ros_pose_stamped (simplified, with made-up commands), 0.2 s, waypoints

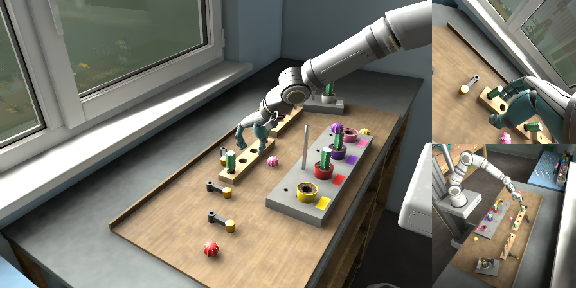R 539 202 132, -1 0 -100, 100 -8 -1, 40, tips 13 13 104, 20 66 105, 5 65 105. Base. Camera 149 877 615, 51 -69 -52, -82 -57 -5
pose: {position: {x: 0.5395, y: 0.2020, z: 0.1317}, orientation: {x: -0.735, y: -0.678, z: 0.005, w: 0.004}}
gripper: {position: 0.0404}
thumb: {thumb_x: 0.0128, thumb_y: 0.0129, thumb_z: 0.1044}
index: {index_x: 0.0201, index_y: 0.0663, index_z: 0.1052}
middle: {middle_x: 0.0052, middle_y: 0.0655, middle_z: 0.1050}
base: {forward: 0.0000, left: 0.0000, turn_left: 0.000}

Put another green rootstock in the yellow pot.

pose: {position: {x: 0.5941, y: 0.1998, z: 0.1269}, orientation: {x: -0.714, y: -0.700, z: 0.001, w: 0.002}}
gripper: {position: 0.0377}
thumb: {thumb_x: 0.0127, thumb_y: 0.0135, thumb_z: 0.1043}
index: {index_x: 0.0201, index_y: 0.0658, index_z: 0.1051}
middle: {middle_x: 0.0052, middle_y: 0.0652, middle_z: 0.1049}
base: {forward: 0.0000, left: -0.0002, turn_left: 0.000}
